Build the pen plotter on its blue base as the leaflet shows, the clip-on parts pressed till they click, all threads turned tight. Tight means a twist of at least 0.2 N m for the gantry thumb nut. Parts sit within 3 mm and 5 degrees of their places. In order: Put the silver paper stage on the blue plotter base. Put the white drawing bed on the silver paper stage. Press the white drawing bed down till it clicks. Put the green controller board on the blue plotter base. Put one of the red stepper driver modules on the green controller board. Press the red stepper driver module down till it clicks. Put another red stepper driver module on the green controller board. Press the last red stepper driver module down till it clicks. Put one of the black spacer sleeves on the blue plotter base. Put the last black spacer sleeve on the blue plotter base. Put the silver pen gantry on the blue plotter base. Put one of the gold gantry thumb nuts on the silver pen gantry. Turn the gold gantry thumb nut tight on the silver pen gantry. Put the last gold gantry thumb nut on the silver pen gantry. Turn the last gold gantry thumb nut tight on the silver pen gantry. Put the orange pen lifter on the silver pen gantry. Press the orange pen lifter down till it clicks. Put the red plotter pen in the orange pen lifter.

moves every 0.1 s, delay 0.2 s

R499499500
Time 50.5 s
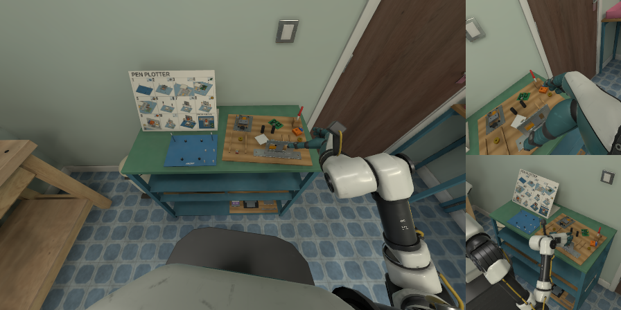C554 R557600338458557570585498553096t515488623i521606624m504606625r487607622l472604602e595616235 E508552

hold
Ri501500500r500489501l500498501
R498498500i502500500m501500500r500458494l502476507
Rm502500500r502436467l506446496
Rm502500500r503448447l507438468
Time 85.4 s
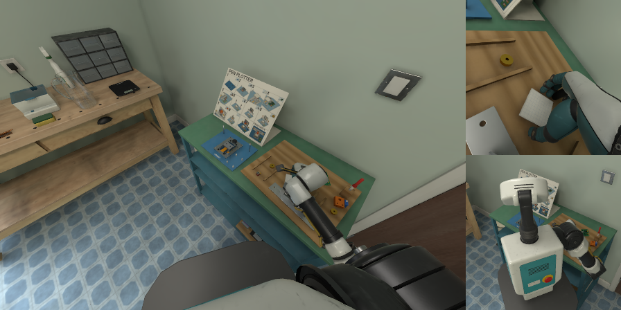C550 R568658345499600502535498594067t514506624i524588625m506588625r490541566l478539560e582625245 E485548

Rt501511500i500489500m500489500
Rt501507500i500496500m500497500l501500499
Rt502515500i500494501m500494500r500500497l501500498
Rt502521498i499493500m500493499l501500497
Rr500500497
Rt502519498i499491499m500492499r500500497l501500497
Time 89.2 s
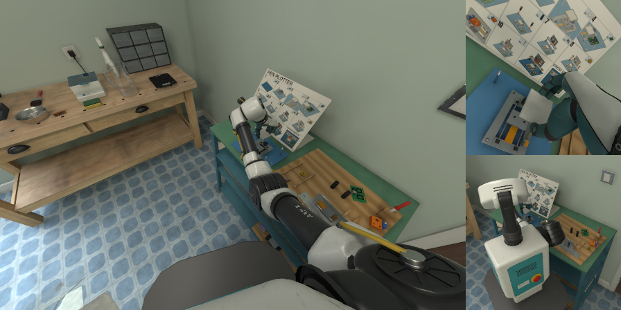C550 R540635397501600502582498557053t514513624i524580625m507581625r490542556l478541551e527607303 E485548

hold
hold
hold
Rt503519497m499492498l500501500
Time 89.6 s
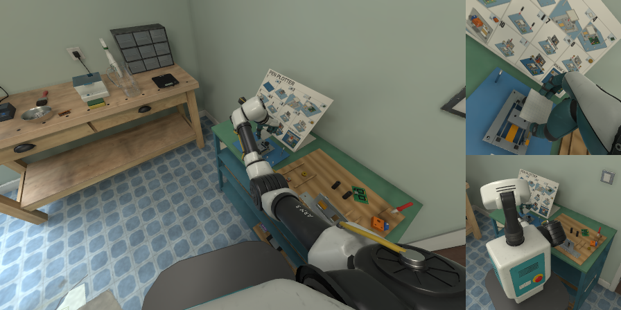C550 R539635397500600502582499557053t514513624i524580625m507581625r490542556l478541551e524608304 E485548

hold
hold
hold
R499499499
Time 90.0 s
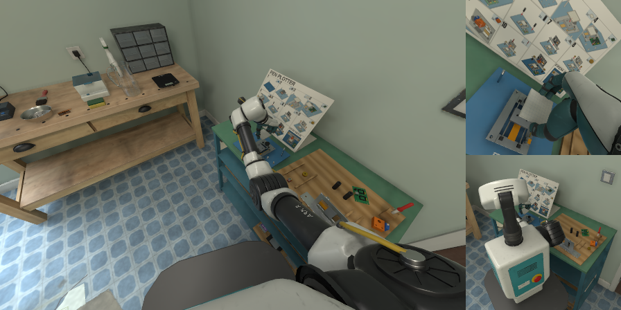C550 R539635397500600502582499557053t515513624i524580625m506581625r490542556l478542551e525607304 E485548

R499506499t500519498
R499514499
R500524499
R500529499
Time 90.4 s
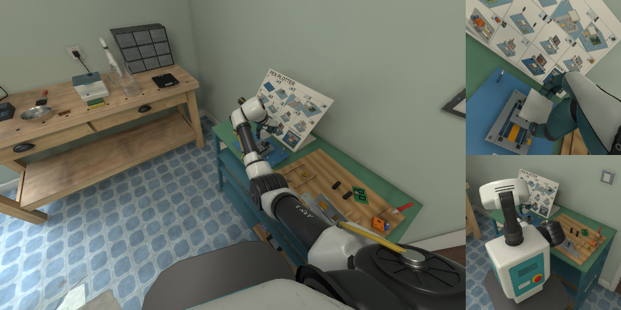C550 R539636397500600502582499557053t516513624i524580625m506581625r490543556l478542551e525608304 E485548

R500525499
R500517499
R500508499
hold
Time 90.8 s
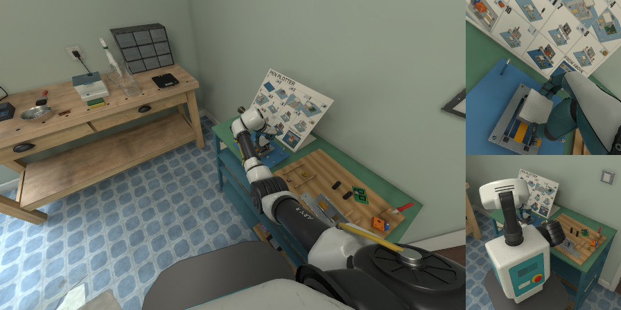C550 R539647397500600502582499557053t515513625i524580625m506581625r490543556l478542551e526610302 E485548

hold
hold
hold
R497499495500500501500
R496500492500500502500t500519497m500492499
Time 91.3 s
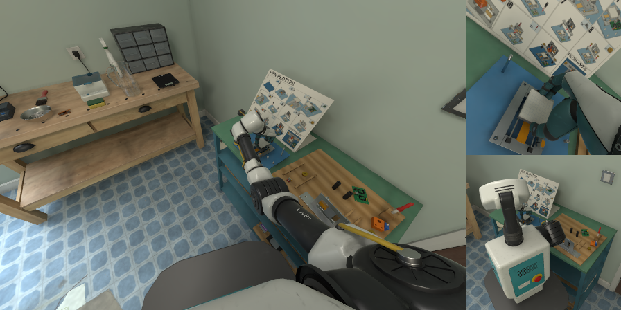C550 R540650397500600502582499557053t515513625i524580625m506581625r490543556l478542551e526610302 E485548

R497503493
R498504497
R499506499
R499505499
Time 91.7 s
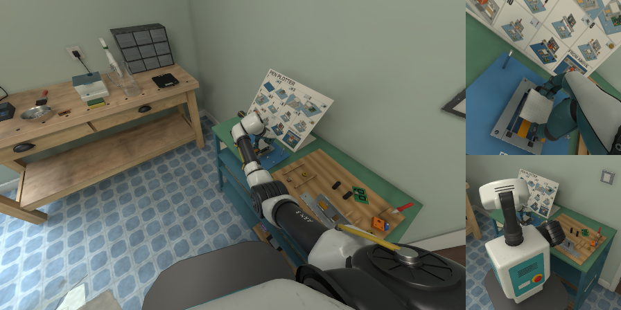C550 R539651395498600502582500557053t514513624i524580625m506581625r490543556l478542551e526612300 E485548

hold
hold
hold
hold
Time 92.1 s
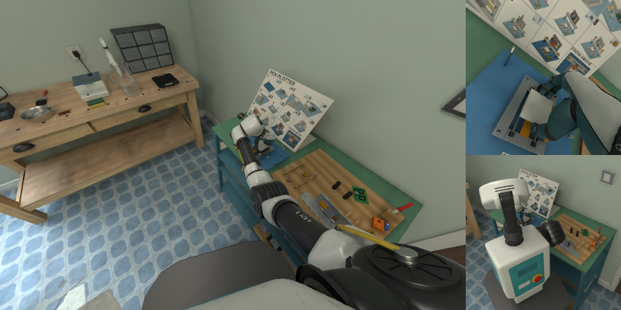C550 R538653395498600502582500557053t514513624i524580625m506581625r490543556l478542551e526612300 E485548

hold
Rt501509499i500495500m500496499
Rt499500500i500499500m500499500
Rt500498500i500502500m500502500
Rt500496500i500504500m500504500
Rt501493500i500507500m500507500r500499502l500499501
Rr500499504l501498505
Rt501497500i500503500m500503500l500499503
Rr500499506l501499506
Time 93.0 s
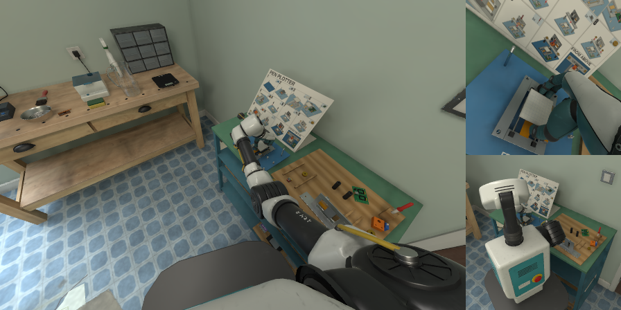C550 R538653395498600502582500557062t514509624i524585626m506585625r490542556l478542551e526612300 E485548

Rm500499500l501499504
Rr500499505
R501495501r500500502l500500502
R505490504r500500502l500500501
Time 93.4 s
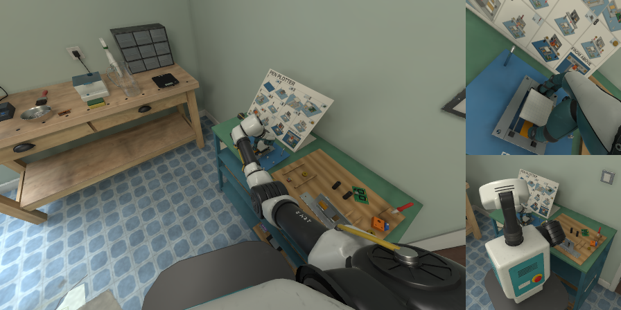C550 R538654395498600502582500557068t515505624i524588626m506588625r490541563l479540557e526612300 E485548

R511488509l500500501
R518491515
R519495516
R512501510
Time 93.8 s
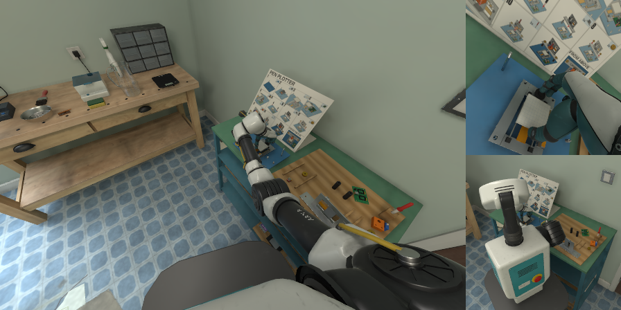C550 R541651398498600502582500557068t515505624i524588626m506588625r490540566l479539559e527610302 E485548

R505505503
R500506499
R499507498
R499511498t501502500
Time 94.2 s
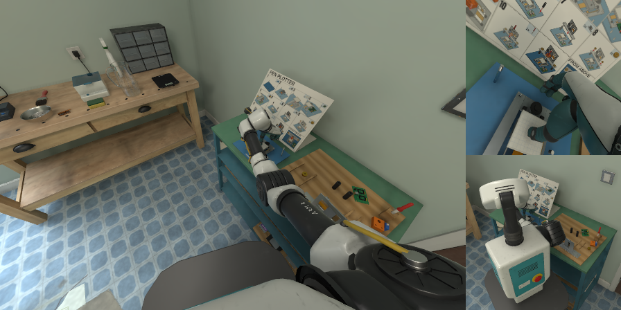C550 R546652402498600502582500557068t514505624i524588626m506588625r490541566l479539559e530606306 E485548

R499512498
R499512497
hold
Rt503504501
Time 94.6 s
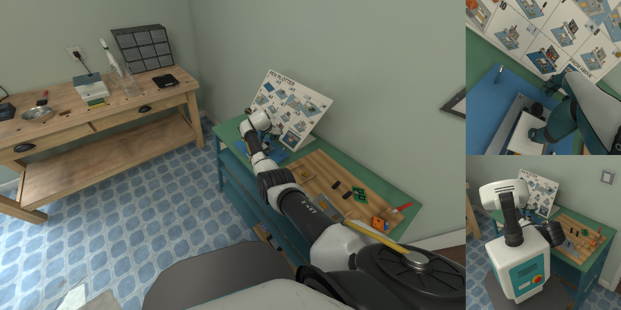C550 R547652404497600502582501557069t514504624i524588626m506588625r490541566l479539559e530605308 E485548

Rt503505501
hold
Rt503506501
R499507496t504506501
R499502496
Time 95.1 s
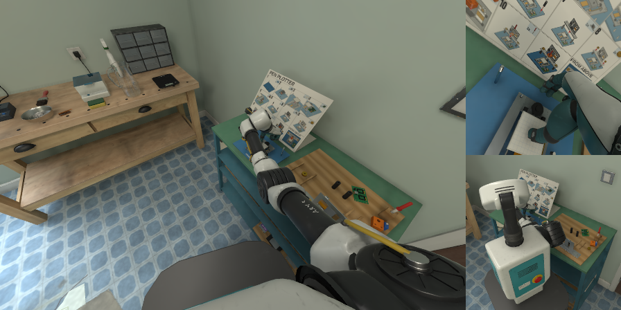C550 R547652404496600502582502557069t514504624i524588626m506588625r490541566l479539559e530605308 E485548

R499496497t503506501
R499489498
R499483499t501502500
R498482498t499498500
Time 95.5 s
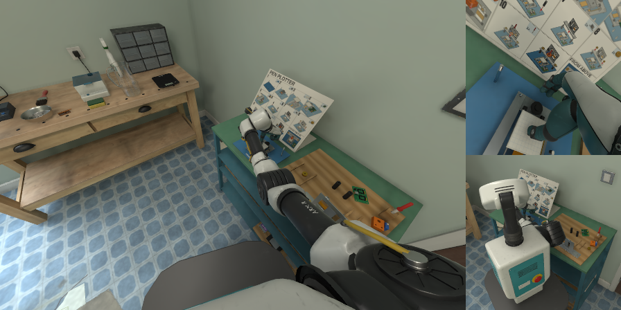C550 R547651403497600501582502557065t517508625i524588626m506588625r490541566l479539559e530605307 E485548

R499487497t498496499
R499493498
hold
hold
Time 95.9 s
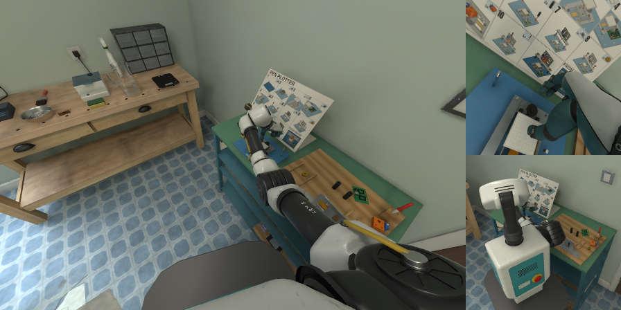C550 R546646402498600502582500557066t516507625i524588626m506588625r490541566l479539559e530606307 E485548

hold
Ri500501500m500499500
Rt500496501i498505501m499487496
Rt500489501i495512500m499466480
Rt500485499i494515498m499460462
Rt500487498i493512497m501471459
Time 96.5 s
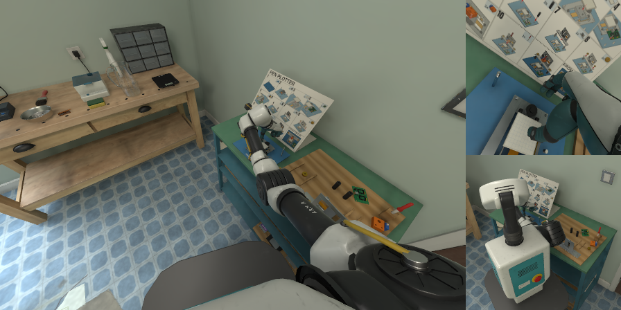C550 R546646402498600502582500557067t515505624i524590626m506585625r490541566l479539559e530606307 E485548

Rt500492498m501488472
hold
Rm500499494
Rm500500495
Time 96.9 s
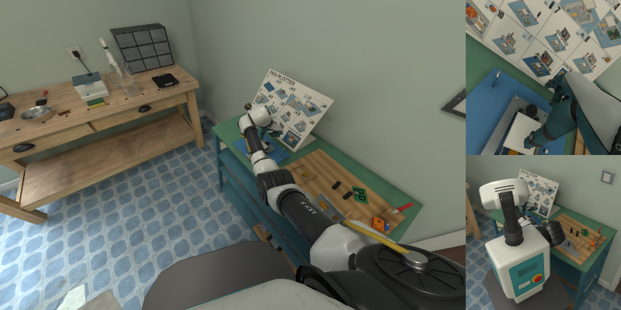C550 R546646402498600502582500557071t515489623i516605624m506544581r490541566l479539559e530606307 E485548

hold
Rt500503501i500494502
R501498498502497500500t500512502i500482498
R502498496503494499500t500511501
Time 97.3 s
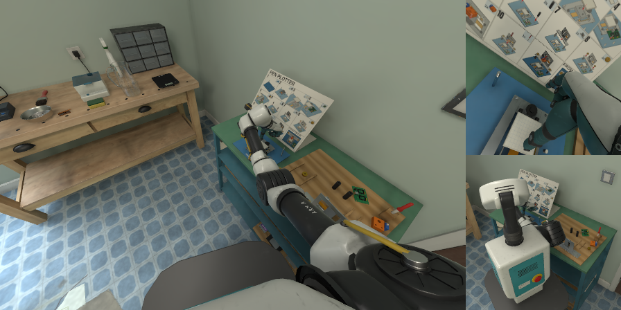C550 R546646402498600502582500557072t515488623i515606623m506544574r490541566l479539559e530606307 E485548

R504499493505490499500t500512500i500487493
R505498491507486498500t500508496i501488484
R506498489508484497500t500510491i501489486
R506498489508483497500t501513483i501490490
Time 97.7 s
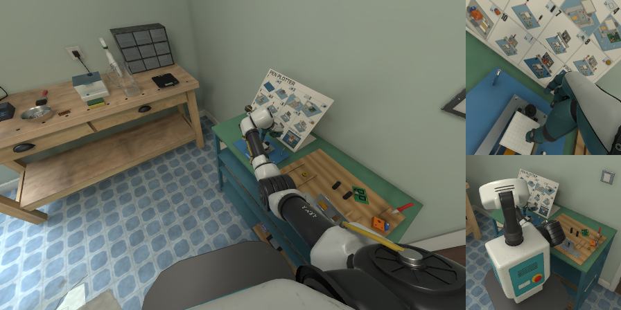C550 R547646401499600506577497563051t515500625i515587621m506544574r490541566l479539559e532610302 E485548

R506499489508483496500i501492498
R507499490508484495500t501511490i501495500
R506499490508484495500t500506498i500499500
R506498490507483495500t499503499i500497499m500500499r500500499l500500499
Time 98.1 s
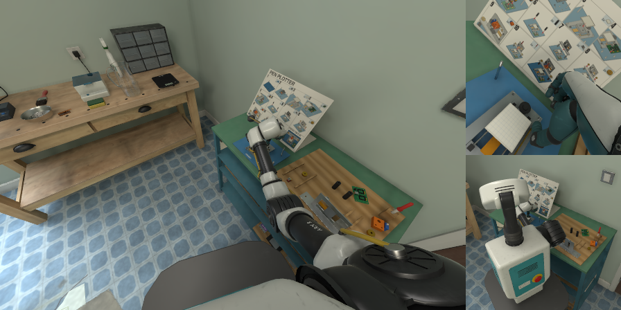C550 R550646398501598517559485579029t516515610i516573608m506544574r490541566l479539559e539621291 E485548

R507498489507483495500t500503499i500499500m500500501r500499500l501500500
R507498489506483494500
R507499489505483494500t501503499m500500501r500500501l500500501
R507499490505482493500t500501500i500498500
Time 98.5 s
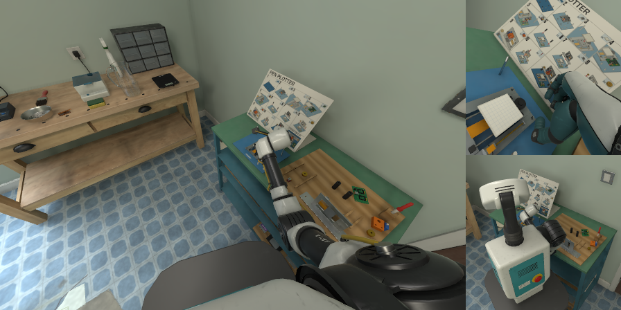C550 R553646394504596528537473589021t516520607i517570607m506544574r490540565l479539559e547627281 E485548

R507499490504482493500t500504499i501494498m500500497r500501498l500500498
R507498490502483493500t500500501i500499500m500500499r500500499l501500500
R507498490501483493500t501501500i500502500r500500501
R507498490500482493500t500500501r500500501l500500501
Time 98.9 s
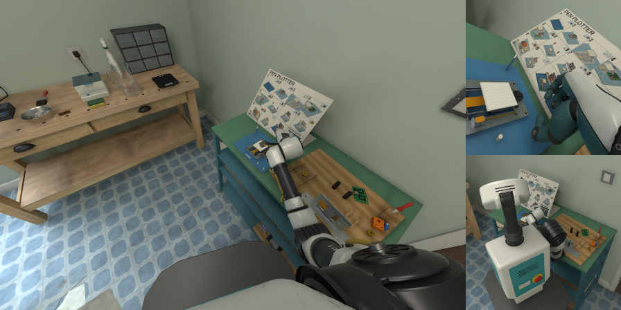C550 R556646391505593536509464593017t517523606i517568607m506544574r490540566l478539560e558628273 E485548

R507498490499482493500m500500501
R508498490498482493500
R507498490498482493500
R507499490498482493500
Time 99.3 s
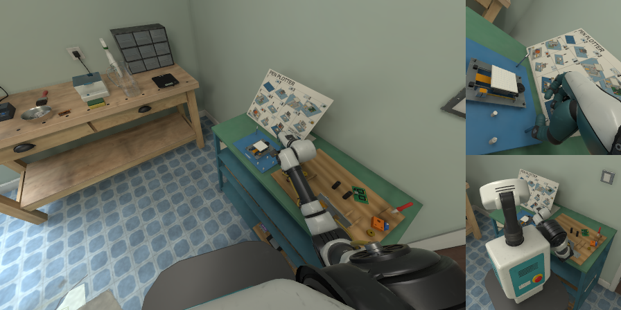C550 R559646387506593537481465592017t517525607i517570607m506544574r490540566l479539560e570626269 E485548

R507498490499483493500
R507498490499483493500
R507498490498482493500
R507498490498482493500
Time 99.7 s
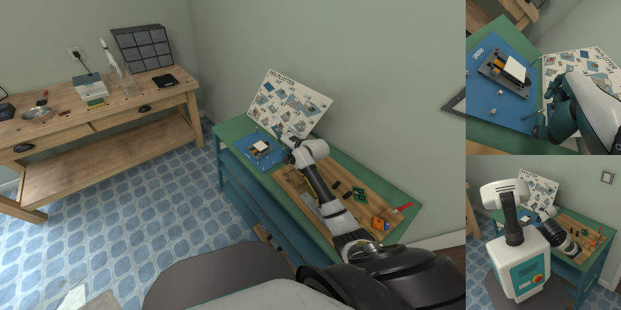C550 R563646383507593536454471584017t517525607i517570607m506544574r490540566l479539560e582621267 E485548

R507498491498483493500
R507498491498482493500
R507498491498482493500
R507498490498482493500
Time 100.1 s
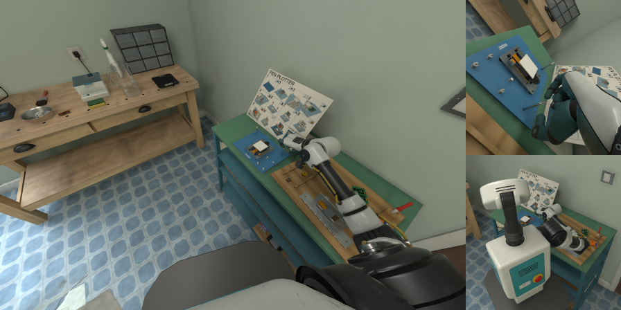C550 R566646379507593536432479570017t517525607i517570607m506544574r490540566l479539560e592613268 E485548

R507498490498483494500
R507498491498483494500
R507498491498482493500
R507498491498482493500
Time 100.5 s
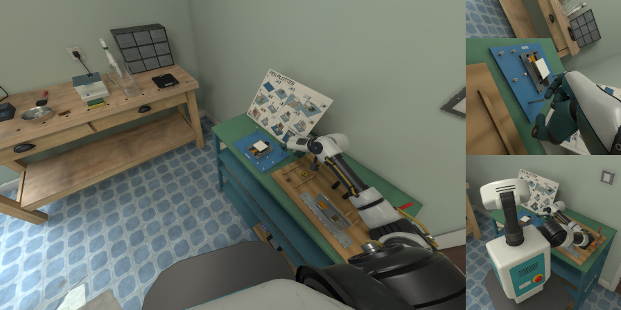C550 R569646375508593535414488550017t517525607i517570607m506544574r490540566l479539560e598606269 E485548

R507498490498482493500
R506498490498482493500
R506498491498483493500
R506498491497485494500
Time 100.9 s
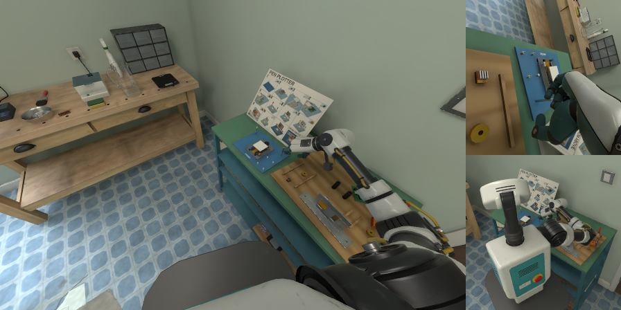C550 R572646371508593535403499525017t517525607i517570607m506544574r490540566l479539560e601602272 E485548

R505498493498488495500
R503498495498491496500
R501499497499495498500
hold
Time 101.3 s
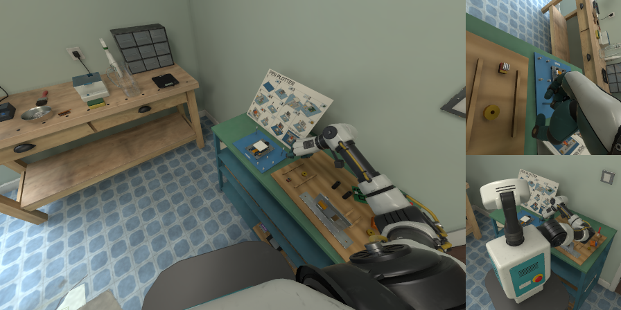C550 R575646368509594534400508503017t517525607i517570607m506544574r490540566l479539560e600601275 E485548

hold
hold
B499499497
R499498499 B497495487
B494489471
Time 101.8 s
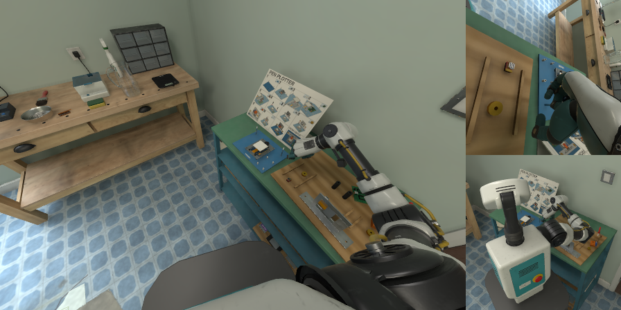C550 R576646367509594533401510498017t517525607i517570607m506544574r490540566l479539560e600601276 E485548

B490484455
B487480443
B486477436
B485476435
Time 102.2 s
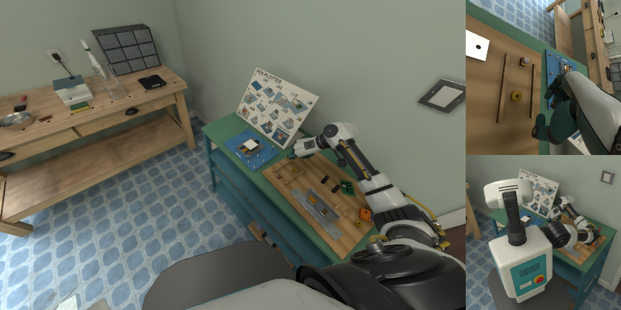C550 R577646367509594533401510498017t517525607i517570607m506544574r490540566l479539560e601600275 E485548

B486477437
B488481446
B491486460
B495492477
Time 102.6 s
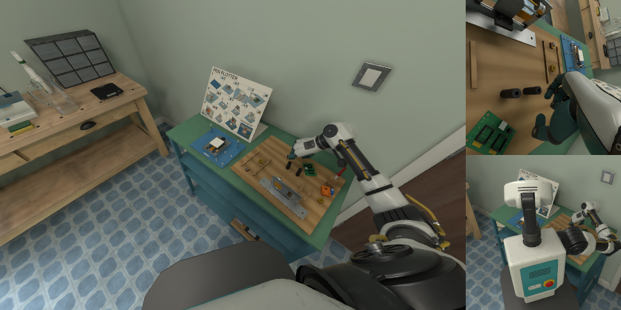C550 R575646367509594533401510499017t517525607i517570607m506544574r490540566l479539560e599601275 E485548

hold
hold
hold
hold
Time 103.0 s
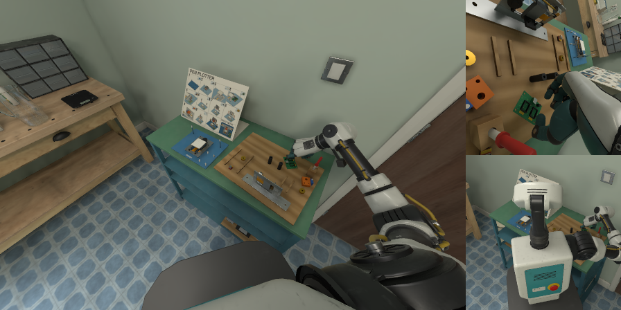C550 R575646367509594534400510499017t517525607i517570607m506544574r490540566l479539560e599601276 E485548

hold
hold
hold
hold
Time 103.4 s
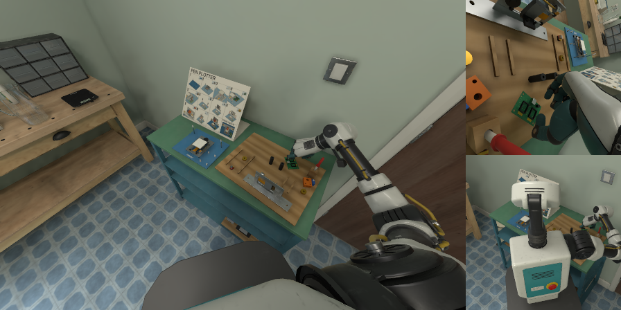C550 R576646367509594533401510498017t517525607i517570607m506544574r490540566l479539560e600601275 E485548

R499501500497500501500
R499505501493500501500
R499509503489500502500
R498512505486500503500
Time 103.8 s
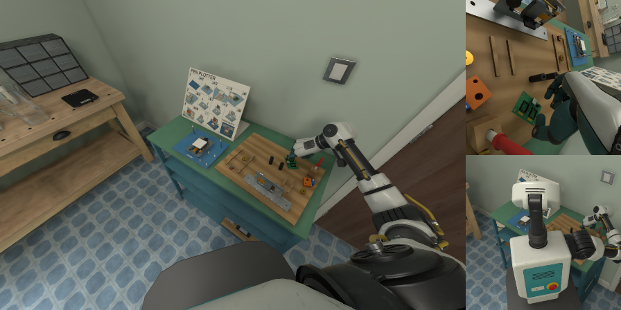C550 R576646367509594532400510498017t517525607i517570607m506544574r490540566l479539560e599601276 E485548

R498514505484499504500
R497516504484499504500
R497519502488500503500
R498521500492500501500
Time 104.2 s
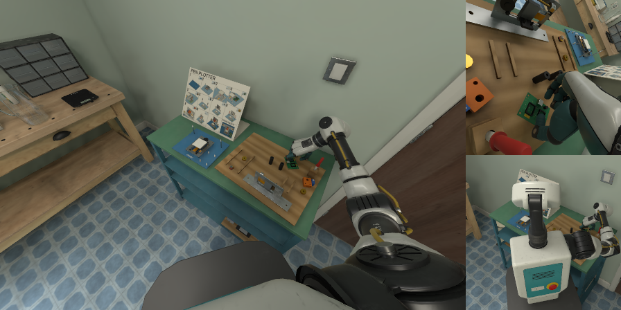C550 R576652368504599513400504497017t517525607i517570607m506544574r490540566l479539560e587605288 E485548

R499517499
R499511499
R500505498
hold
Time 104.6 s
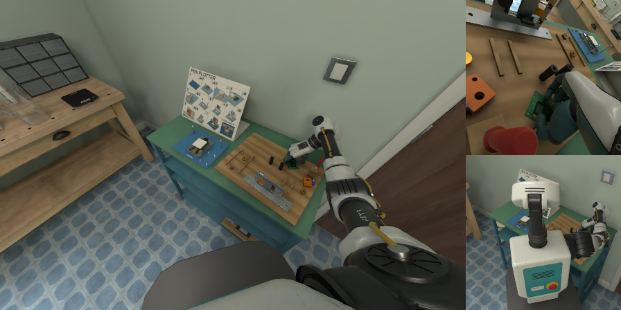C550 R575661369500600500400500496017t517525607i517570607m506544574r490540566l479539560e577603298 E485548

hold
Rt501505500i500495500
hold
hold
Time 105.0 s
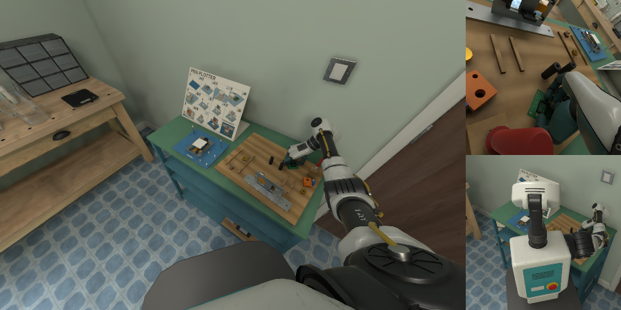C550 R575663369501600500400501496017t516525606i517570607m506544574r490540566l479539560e576604298 E485548

Ri501496500
Rt500499500i500500501
Rt500500499i500497499m500500499r500500499l500500499
Rt501504497i501494497m500500497r500500497l500500497
Rt501507497i502492496l501500497
Ri501493497m500500497r500500497
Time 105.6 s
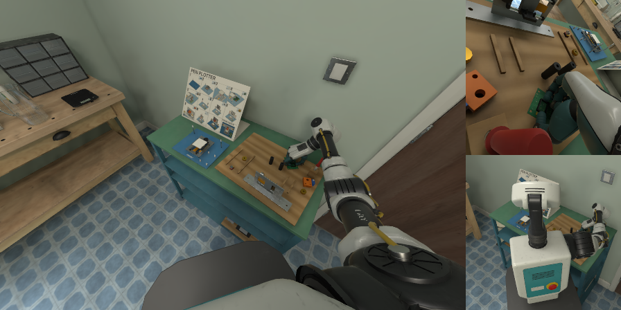C550 R575663369501600500400501496011t517528606i518565607m506544574r490540566l479539559e576604298 E485548

Rt500509497i501491497m500500497r500500497l501501498
Rm500500497l501500498
Rm500500497r500500497l500500498
Rm500500497r500500497l500500498
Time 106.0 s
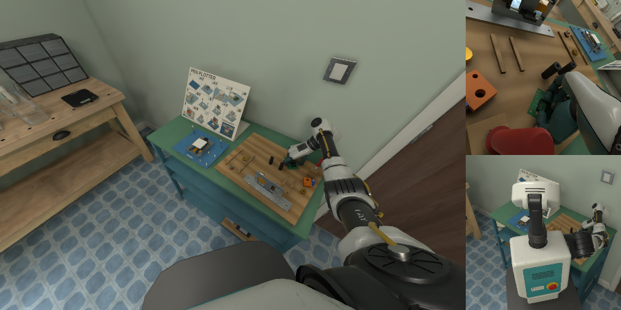C550 R575663369501600500400501496010t518529606i518564607m506544570r490540562l479539556e576604298 E485548

R498494499
R496484500500501500500m500500497r500501497l500501498
R491471501500502500500
R485458502500505500500
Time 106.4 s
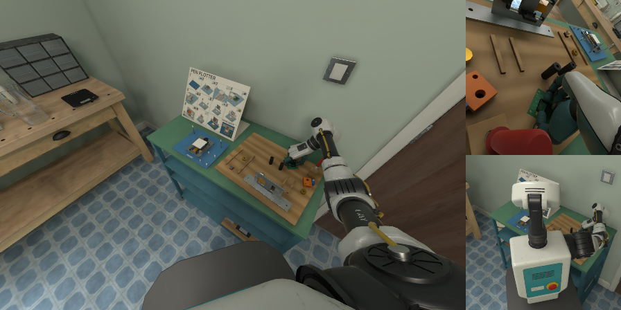C550 R575662369501600500400501496010t517529606i518564608m506544567r490540559l479540554e576604298 E485548

R476455504500508500500m500501498r499501499l500501499
R466460506500510500500
R457469510500513501500
R451483511500516500500r500501499l500501499
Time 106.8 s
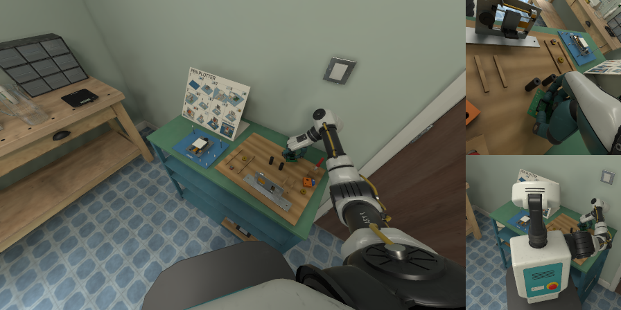C550 R569648370501600500400501503010t517529606i518564608m506544564r490541557l479541552e580604295 E485548

R446493512500517500500
R445498512500517500500
R446498512500517500500
R446498511501517500500
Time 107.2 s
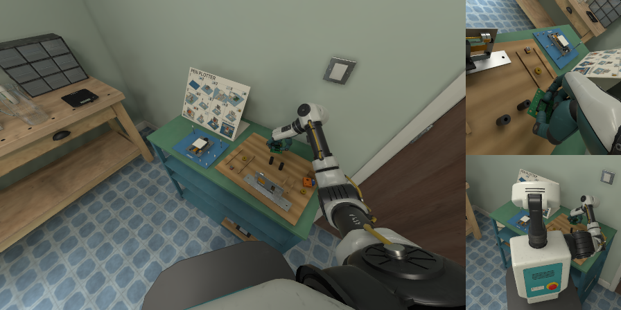C550 R549640375501600500403501525010t517529606i518564608m506545563r490542556l478542551e571610296 E485548

R446497512501517500500
R445497512500517500500
R446498512500517499500
R449499511501516499500
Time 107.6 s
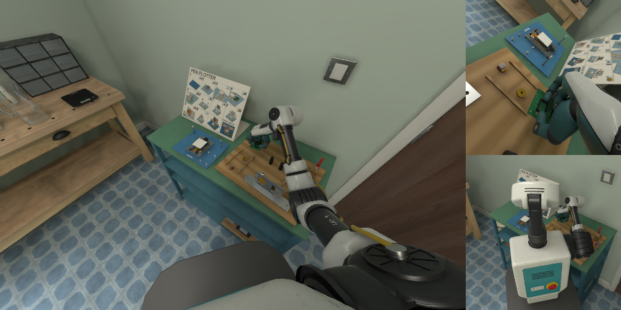C550 R526640381500600499413501548010t517529606i518564608m506545563r490542556l478542551e551615297 E485548

R457498509501513499500
R469498506501509499500
R482499503501506500500
R493499500
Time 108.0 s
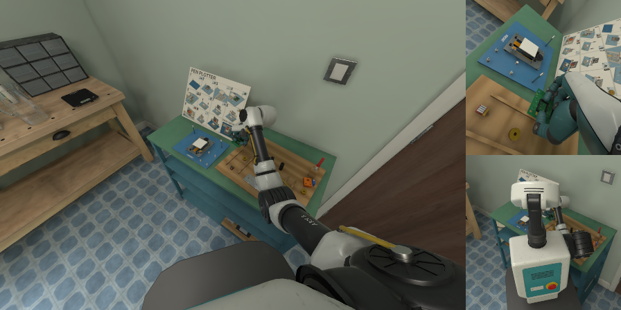C550 R506640386501600499426501567010t517529606i518564608m506545563r490542556l478542551e530615297 E485548

hold
hold
R499498499
B499502505
